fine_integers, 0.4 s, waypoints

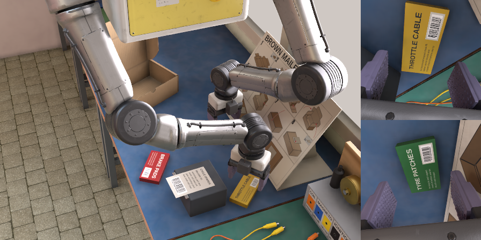R 74 -189 927, 0 0 -100, 13 -99 0, 72. L -174 -148 927, 0 0 -100, -78 -62 0, 79. Base. Camera -941 333 1916, 71 -26 -66, -35 -94 0
7398,-18906,92676,31331,1980,37,7195,-17423,-14839,92745,-28264,13626,-17,7869,0,0,0

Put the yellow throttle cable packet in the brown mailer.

7396,-18952,88446,31310,2256,39,7195,-17308,-14878,92296,-28294,13602,-1,7869,1,1,0
